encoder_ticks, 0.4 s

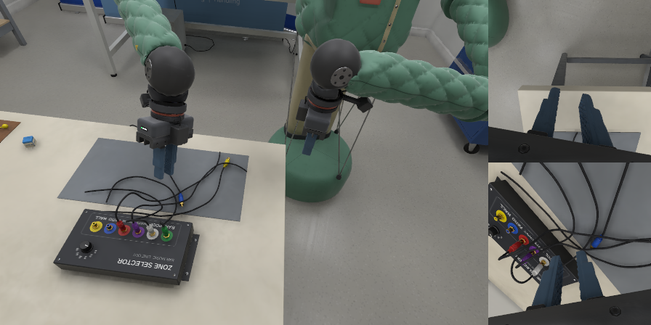R joints 106 84 -112 108 70 -65 -24, 722 -650 101, 40 -15 -90, -71 57 -41, 18. L joints 76 -3 -77 89 -106 103 157, 649 -317 107, 0 1 -100, 93 -37 0, 26. Torso joints 581. Camera 1092 -519 556, -65 7 -75, 5 100 5
3249,3004,772,3276,2841,1305,1774,18,2908,2013,1168,3061,845,3217,3837,26,581

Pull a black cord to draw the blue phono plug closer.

3218,2940,774,3188,3041,1174,2075,18,2907,2013,1167,3062,845,3217,3837,26,581
